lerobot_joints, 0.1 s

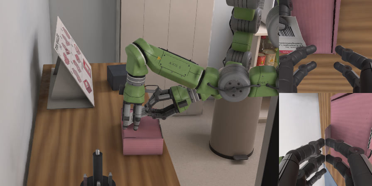R joints -59 -39 40 100 -38 -80 -89, 438 0 122, 93 -3 -37, -37 1 -93, 0, tips 18 -7 146, 18 6 146, -18 6 147, -18 -7 146. L joints -16 -16 83 42 46 -130 -29, 512 77 116, 10 0 -100, 3 100 0, 34, tips 18 25 146, 18 -25 147, -18 -26 147, -18 25 146. Torso joints 689. Base. Camera 625 1356 866, -10 -89 -45, -100 9 3
{"right_j1.pos": -58.8, "right_j2.pos": -39.2, "right_j3.pos": 39.9, "right_j4.pos": 99.7, "right_j5.pos": -38.3, "right_j6.pos": -79.7, "right_j7.pos": -89.3, "right_grip.pos": 0, "right_thumb_x.pos": 18.3, "right_thumb_y.pos": -6.8, "right_thumb_z.pos": 146.4, "right_index_x.pos": 18.4, "right_index_y.pos": 6.4, "right_index_z.pos": 146.4, "right_middle_x.pos": -18.4, "right_middle_y.pos": 5.9, "right_middle_z.pos": 146.7, "right_ring_x.pos": -18.4, "right_ring_y.pos": -7.3, "right_ring_z.pos": 146.1, "left_j1.pos": -16.5, "left_j2.pos": -15.5, "left_j3.pos": 82.9, "left_j4.pos": 41.7, "left_j5.pos": 45.7, "left_j6.pos": -130.4, "left_j7.pos": -28.6, "left_grip.pos": 27, "left_thumb_x.pos": 18.5, "left_thumb_y.pos": 25.3, "left_thumb_z.pos": 146.4, "left_index_x.pos": 18.4, "left_index_y.pos": -25.0, "left_index_z.pos": 146.9, "left_middle_x.pos": -18.4, "left_middle_y.pos": -25.7, "left_middle_z.pos": 146.6, "left_ring_x.pos": -18.4, "left_ring_y.pos": 25.2, "left_ring_z.pos": 146.3, "t1.pos": 689.0, "forward.pos": 0.0, "left.pos": 0.0, "turn_left.pos": 0.0}

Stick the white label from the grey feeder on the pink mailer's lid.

{"right_j1.pos": -60.1, "right_j2.pos": -39.4, "right_j3.pos": 38.6, "right_j4.pos": 98.9, "right_j5.pos": -39.5, "right_j6.pos": -79.7, "right_j7.pos": -86.6, "right_grip.pos": 0, "right_thumb_x.pos": 18.3, "right_thumb_y.pos": -4.0, "right_thumb_z.pos": 145.2, "right_index_x.pos": 18.4, "right_index_y.pos": 2.3, "right_index_z.pos": 144.6, "right_middle_x.pos": -18.4, "right_middle_y.pos": 1.8, "right_middle_z.pos": 144.9, "right_ring_x.pos": -18.4, "right_ring_y.pos": -3.0, "right_ring_z.pos": 144.3, "left_j1.pos": -21.2, "left_j2.pos": -10.5, "left_j3.pos": 82.2, "left_j4.pos": 35.8, "left_j5.pos": 46.6, "left_j6.pos": -131.6, "left_j7.pos": -23.1, "left_grip.pos": 27, "left_thumb_x.pos": 18.5, "left_thumb_y.pos": 25.3, "left_thumb_z.pos": 146.4, "left_index_x.pos": 18.4, "left_index_y.pos": -25.4, "left_index_z.pos": 146.5, "left_middle_x.pos": -18.4, "left_middle_y.pos": -25.5, "left_middle_z.pos": 146.1, "left_ring_x.pos": -18.4, "left_ring_y.pos": 25.5, "left_ring_z.pos": 146.4, "t1.pos": 689.1, "forward.pos": 0.0, "left.pos": 0.0, "turn_left.pos": 0.0}
